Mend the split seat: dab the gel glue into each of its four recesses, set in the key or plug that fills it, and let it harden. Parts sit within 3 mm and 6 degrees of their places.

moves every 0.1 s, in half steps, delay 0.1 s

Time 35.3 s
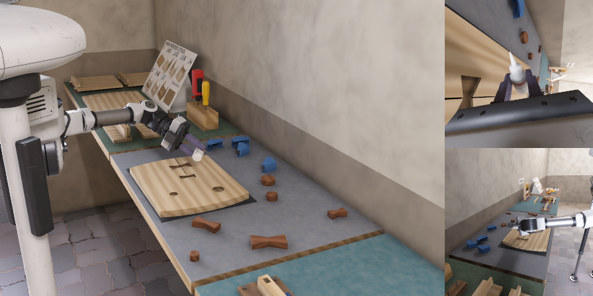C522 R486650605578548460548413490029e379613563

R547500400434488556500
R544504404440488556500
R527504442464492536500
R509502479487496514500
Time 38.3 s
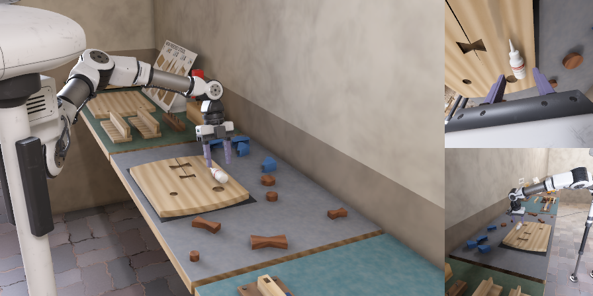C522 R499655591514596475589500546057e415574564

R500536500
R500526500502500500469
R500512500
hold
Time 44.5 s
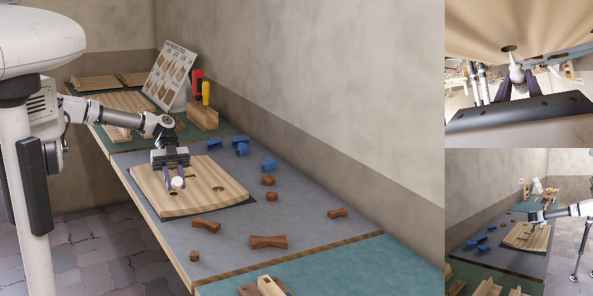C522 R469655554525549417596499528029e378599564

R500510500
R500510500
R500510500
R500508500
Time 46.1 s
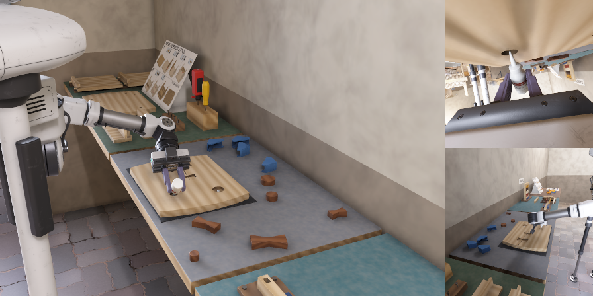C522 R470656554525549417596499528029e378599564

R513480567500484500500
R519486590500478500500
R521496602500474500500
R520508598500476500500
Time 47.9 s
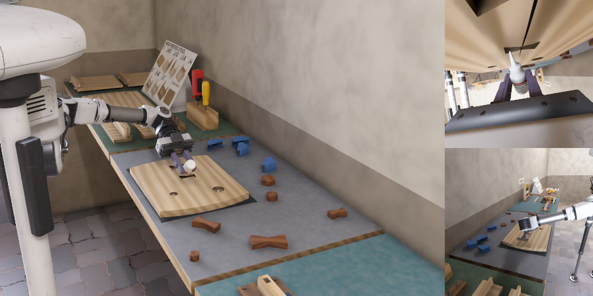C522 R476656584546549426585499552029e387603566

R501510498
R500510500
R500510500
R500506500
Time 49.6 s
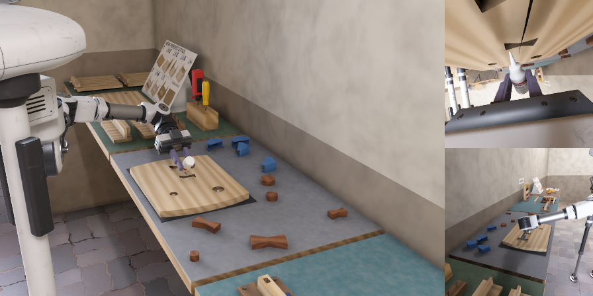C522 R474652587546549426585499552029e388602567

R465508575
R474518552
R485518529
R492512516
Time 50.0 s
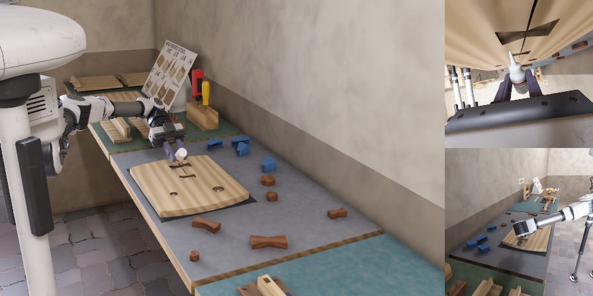C522 R467653601546549426585499552029e397605568

hold
hold
hold
hold
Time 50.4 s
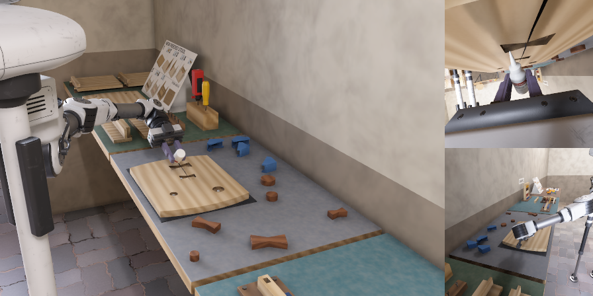C522 R466654603546549426585499552029e400607568

R500500500
R501502498
R503506497
R503508497
R503510497
R501510498
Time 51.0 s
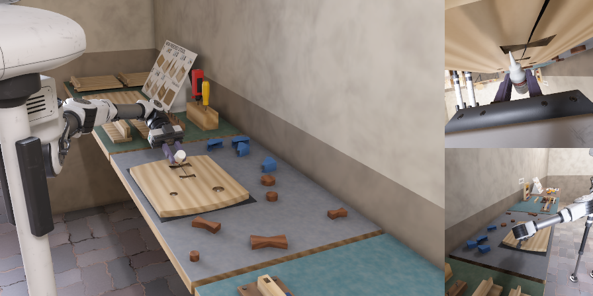C522 R467655603546549426585499552029e400607568

R500510498
R500510500
R500510500
hold
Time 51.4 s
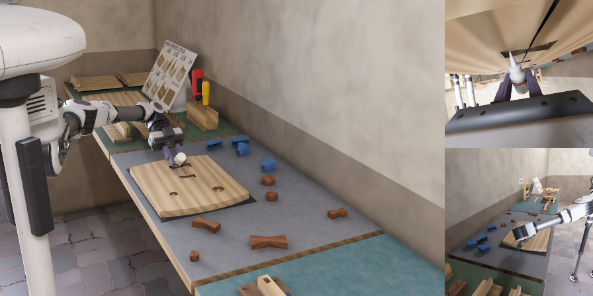C522 R467657602546549426585499552029e400608567

R500504500
R500504500
R500500500
hold
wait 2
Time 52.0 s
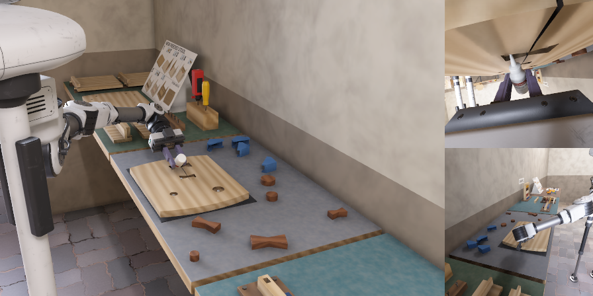C522 R467658602546549426585500552029e401609567

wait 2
R500496500
R500482500
R499468504503500497500
R499464519518504481500
R497468536533508461500
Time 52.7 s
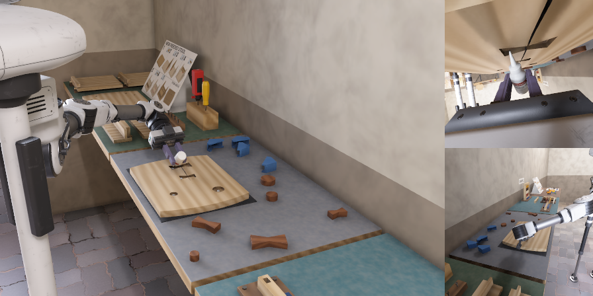C522 R467655602546549426585499552029e400607568

R496480549547510447500
R495490555553512439500
R496494557556512436500
R494494557556512436500
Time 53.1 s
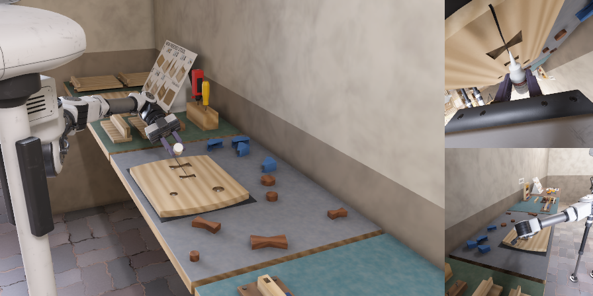C522 R466650611558552437581457539029e394606567

R492498558560512444500
R492502558565512449500
R494504557570510451500
R494504557573510453500
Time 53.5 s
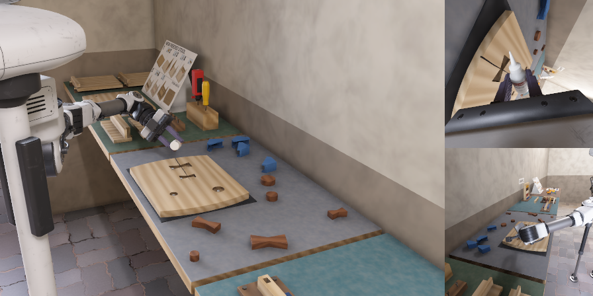C522 R464650623574549453557418505029e391610566

R492506560574510459500
R492506560576508465500
R492506558579508468500
R490508558581506469500
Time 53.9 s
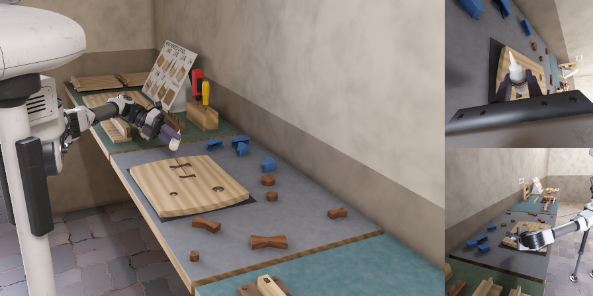C522 R463651635585545472530415457029e388615565

R490512558582506475500
R490516560582504482500
R490516560583502485500
R490516558583500485500
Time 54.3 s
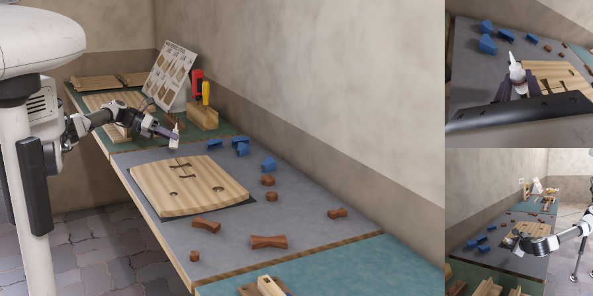C522 R461653647592540492515449415029e387619564

R490520550573500488500
R493524537558500492500
R497528521532502496500
R498526509
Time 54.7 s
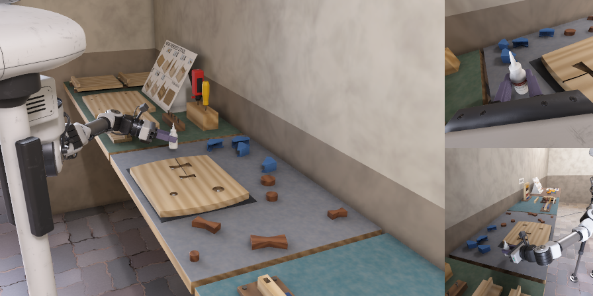C522 R459657657594531510512496401029e389625563

R500520502502500500500
R500512500
R500506500
hold
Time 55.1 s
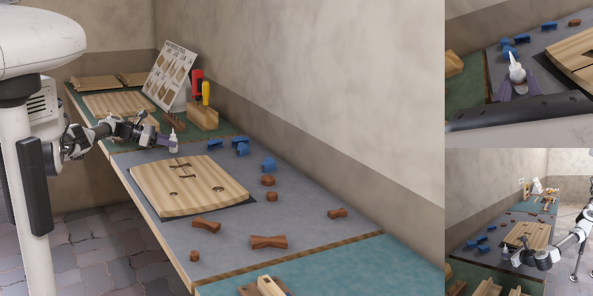C522 R459661658595530512512501401029e394625563

hold
hold
R500498500500500500521
hold
R500500500
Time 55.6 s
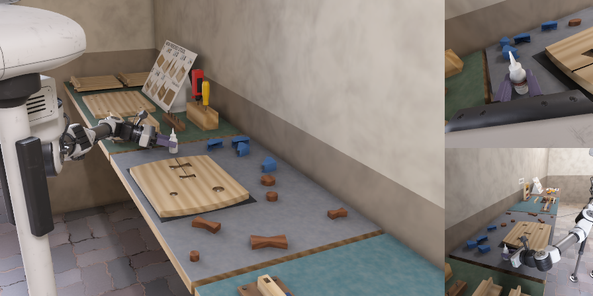C522 R459661658595530512512501401029e395625563

hold
hold
hold
R498498500
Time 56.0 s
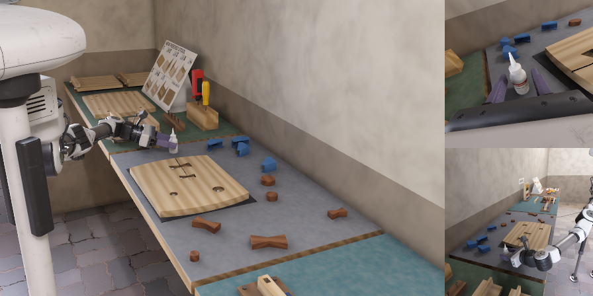C522 R459661658595530512512501401050e395625563

R485490498
R468478498500500500510
R447450495499500504500
R442424492499500511500e406468488
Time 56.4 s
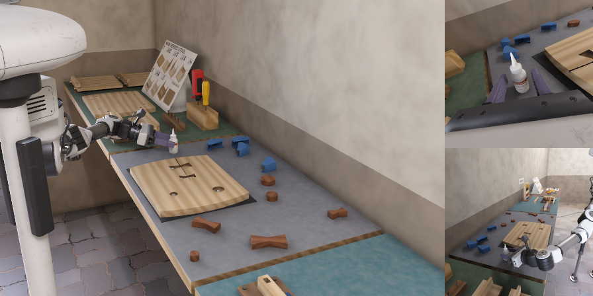C522 R456660658595530512512501401050e390625563

R470406481495498520500
R515412463493498529500
R561444439492498533500
R585480421494498533500
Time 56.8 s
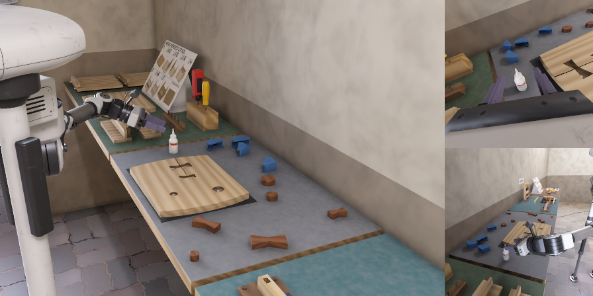C522 R450643654590542512513500401060e372616560

R597500412493498529500
R597502410493498529500
R599500409493498529500
R596500408493498529500
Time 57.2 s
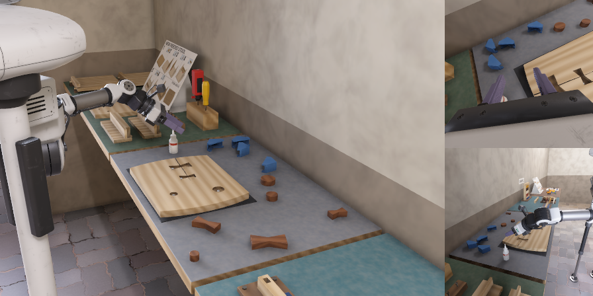C522 R469641637578561511515498401060e367605560

R595500410493498529500e554406517
R595500410493498529500
R595500410493498531500
R595500410493496531500
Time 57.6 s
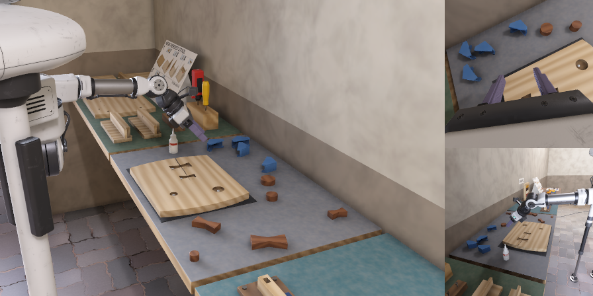C522 R488641619564576509518497402060e377586563

R595500410495496530500
R593500411495496528500
R593498411495496528500
R594496413495496530500
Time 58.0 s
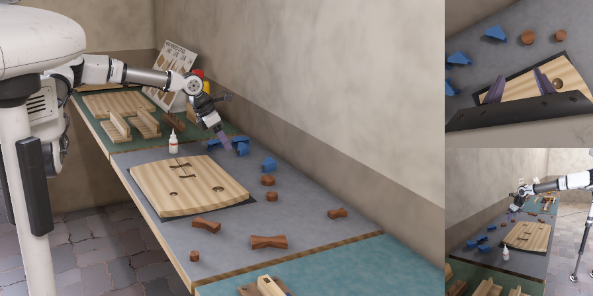C522 R508641601547588507521497402060e398572564

R593496411495496530500
R593500411495496530500
R593504411495496530500
R586514417493496531500
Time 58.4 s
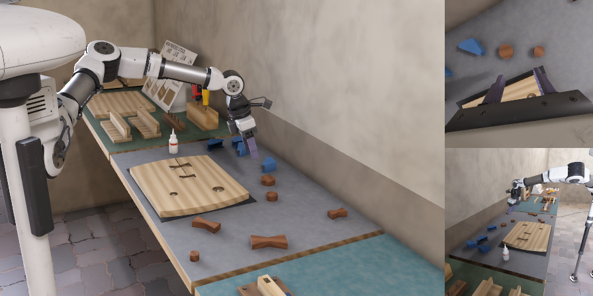C522 R527640583527596505525498403060e425567560

R557550440494496533500
R527582468495496530500
R506582490499498521500
R500556498500500510500
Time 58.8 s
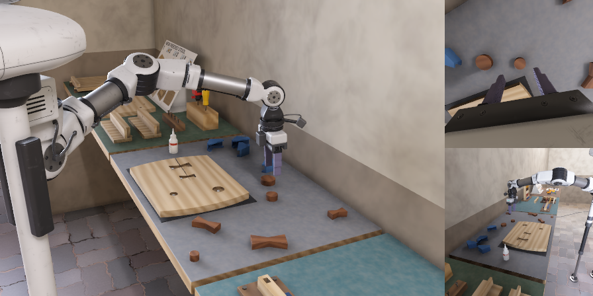C522 R540649570505600501528499404060e450575552

R498530500501500504500
R500516500
R500508500
hold
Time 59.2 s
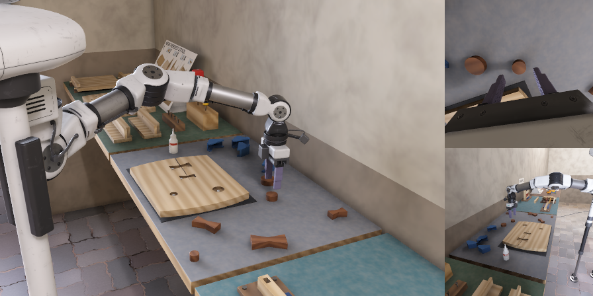C522 R540657570500600501528501404060e454580551

hold
hold
hold
R500512500
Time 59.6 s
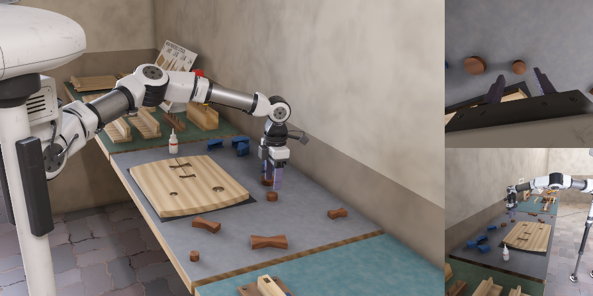C522 R540658570500600501528501404060e454580551

R500526502
R500540502498500500500
R500542500498500500483
R500536498
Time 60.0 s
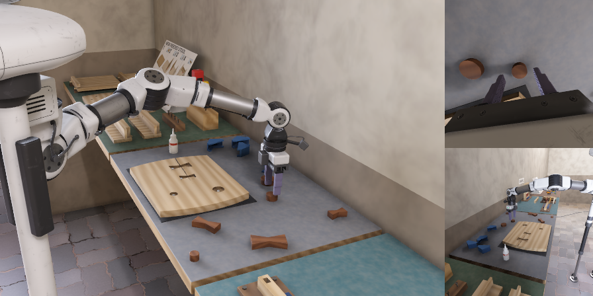C522 R540663570500600500528500404060e454582551

R500524500
R500512500
hold
R500500500
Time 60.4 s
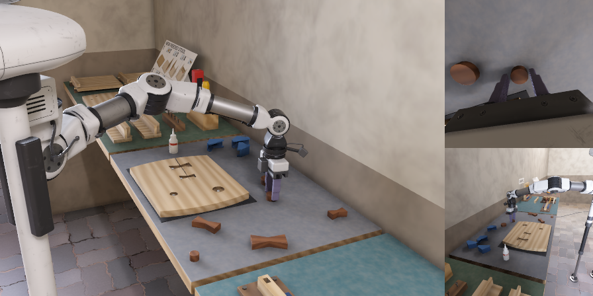C522 R540668570500600500528500404043e455586551

R500500500500500500479
hold
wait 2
R500498500
R498486500
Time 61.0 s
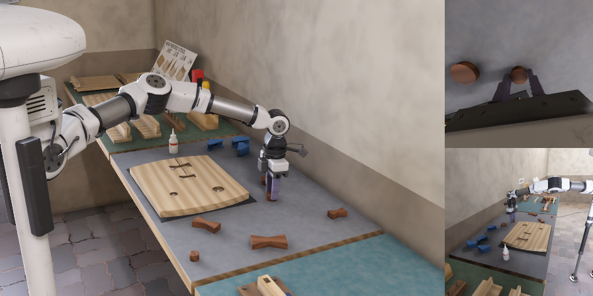C522 R540668570500600500528500404035e455585551

R492468502
R466452504
R435446506e434436525
R410452510
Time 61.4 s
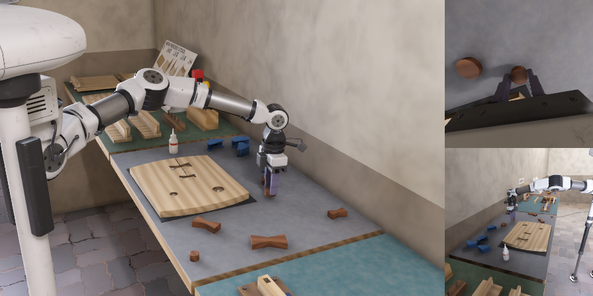C522 R537662570500600500528500404035e452581552

R397462509
R393474510e393468533
R393482510e390484532
R397498509e396500528
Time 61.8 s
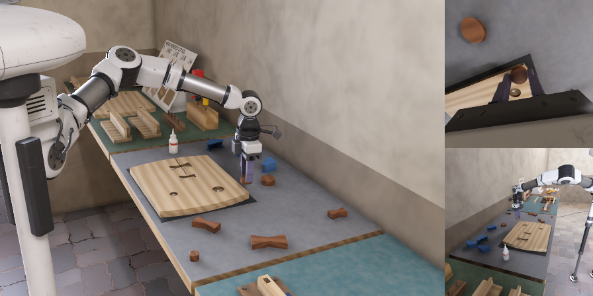C522 R518654572501600501528501404035e432569559

R411510508500500500500e412504520
R444524506e446514514
R476528504
R494524500
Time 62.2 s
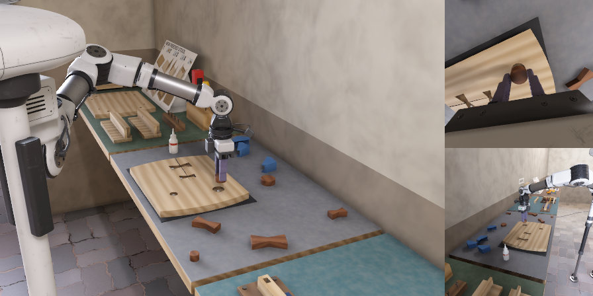C522 R500656574501600501528501404035e415570563

R500514500
R500506500
hold
hold
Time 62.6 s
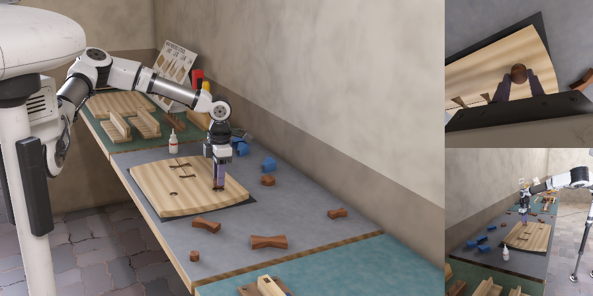C522 R499659574500600501528500404035e415572564

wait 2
R500502500
R500506500
R500510500
R500512502
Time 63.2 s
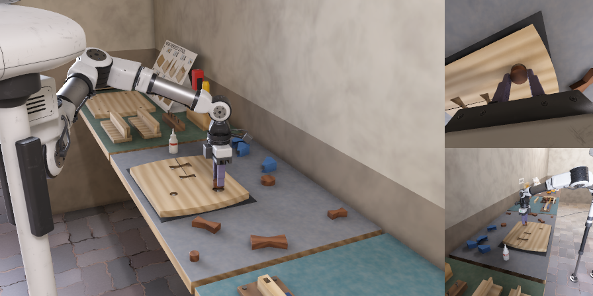C522 R499660574500600501528501404035e415572564

R500512502
R500510500
R500510498
R500510500
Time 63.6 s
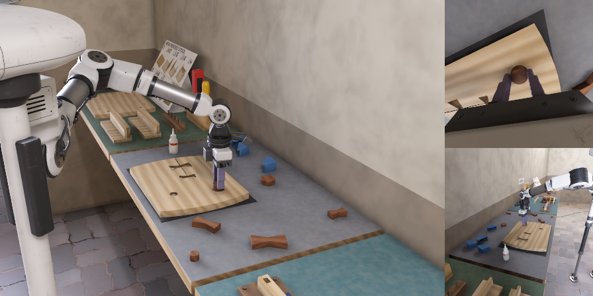C522 R499662574500600501528501404035e415573564

R500512500
R500516500
R500518502
hold
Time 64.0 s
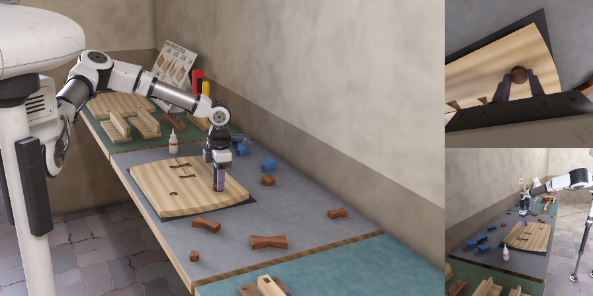C522 R499664574500600501528501404035e415574564

hold
R500502500500500500514
R500500500
hold
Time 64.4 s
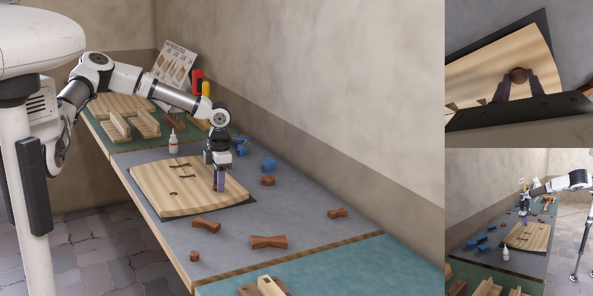C522 R499664574500600501528500404035e415575564

R500496500
R500484500
R500468498
R496454476
